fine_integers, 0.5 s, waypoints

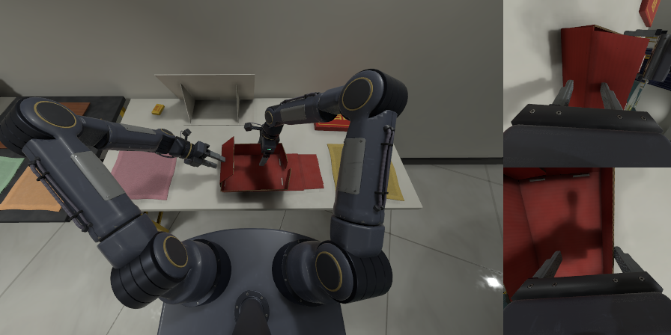R 516 -41 79, -1 21 -98, 100 4 0, 100. L 458 138 94, 3 -75 -66, 2 -66 75, 53. Base. Head 0 60. Camera 40 1 776, 50 0 -87, 0 -100 0
51648,-4117,7946,-20664,-21528,-2158,9964,45793,13849,9400,22953,412,212,5262,0,0,0,3,10448

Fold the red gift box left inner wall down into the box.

50601,-4128,11411,-20665,-21517,-2143,6964,45801,13828,9345,22974,420,217,5250,15,16,2,3,10437
